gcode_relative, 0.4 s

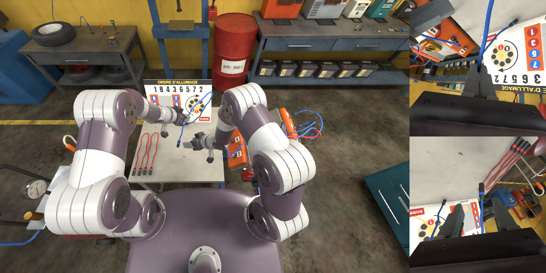R 418 77 1053, 36 65 -67, -64 69 33, 56. L 511 92 1143, 52 -44 -73, 64 76 0, 6. Base. Head 0 57. Camera 12 1 1744, 54 0 -84, 0 -100 0

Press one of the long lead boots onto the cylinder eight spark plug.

T1 G91 G1 X4.3 Y9.4 Z-6.6 A0.5 B1.5 C0.5 S49.9
T2 G91 G1 X0.0 Y0.0 Z0.0 A0.0 B0.0 C0.0 S0.0
